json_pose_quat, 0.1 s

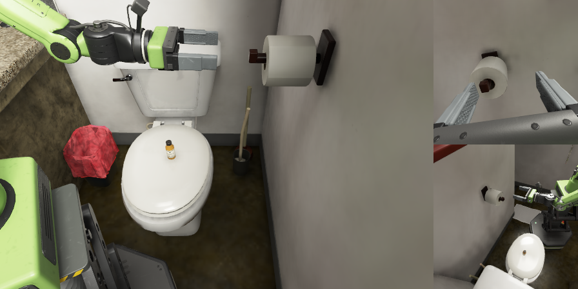R 145 -485 1004, -46 -88 -5, -89 46 0, 94. Camera -343 -255 1276, 63 -31 -72, -45 -89 -1
{"arm": {"position": [0.145, -0.485, 1.004], "rotation": [0.591, 0.375, -0.619, 0.357], "gripper": 0.094}}

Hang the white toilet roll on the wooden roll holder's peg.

{"done": true}
